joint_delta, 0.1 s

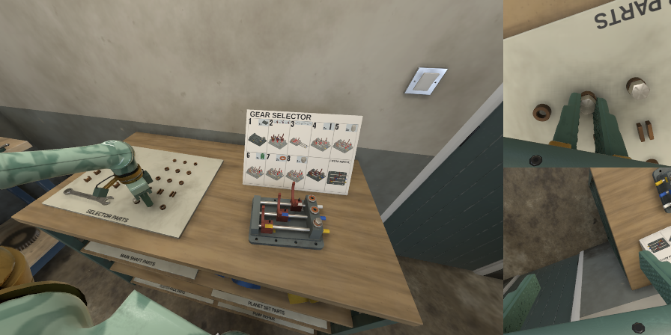R joints 142 31 -119 43 -128 156 121, 516 -368 481, 0 0 -100, 0 100 0, 110. L joints 71 90 -87 104 108 -82 16, 347 513 35, -1 0 -100, 38 92 0, 16. Torso joints 360. Base. Camera 136 30 524, 70 27 -66, 36 -93 0

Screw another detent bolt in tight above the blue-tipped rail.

L503502504503505492503485
